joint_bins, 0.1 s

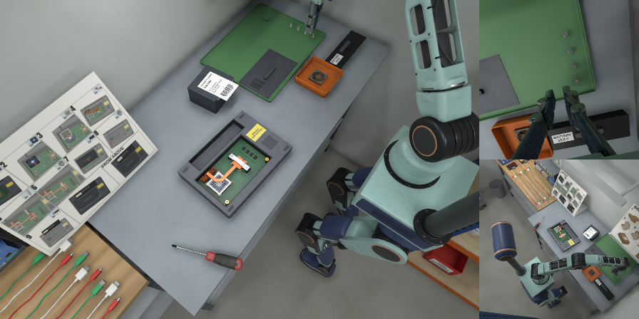R joints 35 49 3 68 -3 64 -33, 546 -342 86, -1 0 -100, 2 -100 0, 18. Torso joints 355. Base. Camera 177 574 884, 27 -36 -89, -79 -61 0

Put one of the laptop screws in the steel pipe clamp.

130 136 127 118 129 130 129 33 128 128 128 128
